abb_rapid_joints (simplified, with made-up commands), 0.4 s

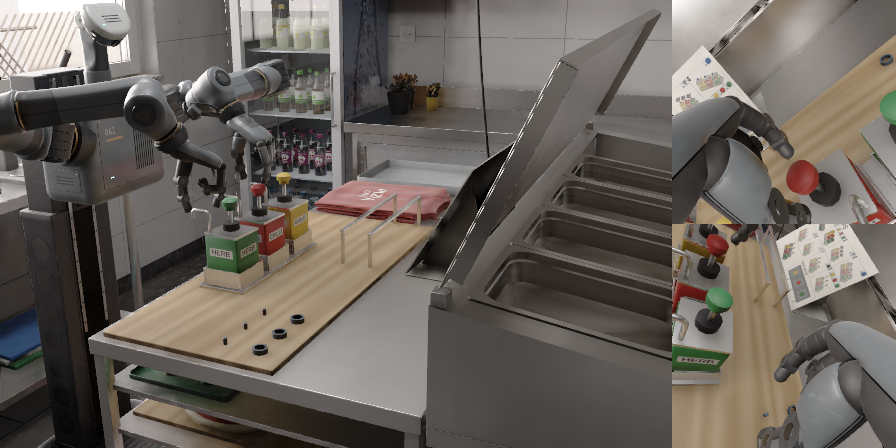R joints 84 98 -69 110 122 -63 -24, 546 -289 241, -1 -3 -100, 59 81 -3, 28, tips 16 16 124, 26 77 125, 6 44 75, -13 40 67. L joints 95 52 -72 127 67 -91 94, 499 -18 229, 0 3 -100, -100 1 0, 28, tips 17 -16 124, 26 -77 125, 6 -44 75, -13 -41 66. Torso joints 635. Base. Camera 1389 -1451 649, -41 86 -31, 90 43 -2
T_ROB_R: MoveAbsJ [83.6,97.6,-68.7,110.0,122.4,-62.7,-24.1], v10, fine, tool0;
T_ROB_R: g_MoveTo 28.3;
T_ROB_R: Set_thumb [16.5,15.7,123.5];
T_ROB_R: Set_index [26.3,77.1,124.8];
T_ROB_R: Set_middle [5.6,43.9,74.7];
T_ROB_R: Set_ring [-13.1,39.9,66.8];
T_ROB_L: MoveAbsJ [94.7,51.9,-72.3,126.8,67.3,-90.9,94.1], v10, fine, tool0;
T_ROB_L: g_MoveTo 28.2;
T_ROB_L: Set_thumb [16.5,-15.6,123.6];
T_ROB_L: Set_index [26.3,-76.9,124.8];
T_ROB_L: Set_middle [5.6,-43.8,74.7];
T_ROB_L: Set_ring [-13.1,-40.6,66.3];
Set_torso [634.8];
Set_base [0.0,0.0,0.0];

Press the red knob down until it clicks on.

T_ROB_R: MoveAbsJ [83.6,97.6,-68.8,109.9,122.5,-62.7,-24.1], v10, fine, tool0;
T_ROB_R: g_MoveTo 27.7;
T_ROB_R: Set_thumb [16.6,15.8,123.6];
T_ROB_R: Set_index [25.6,77.2,125.1];
T_ROB_R: Set_middle [5.6,44.0,74.0];
T_ROB_R: Set_ring [-13.1,39.9,66.9];
T_ROB_L: MoveAbsJ [94.0,54.1,-70.5,131.4,68.5,-91.9,96.4], v60, fine, tool0;
T_ROB_L: g_MoveTo 28.1;
T_ROB_L: Set_thumb [16.6,-15.6,123.6];
T_ROB_L: Set_index [25.7,-76.4,124.8];
T_ROB_L: Set_middle [5.6,-43.8,74.8];
T_ROB_L: Set_ring [-13.4,-40.9,66.2];
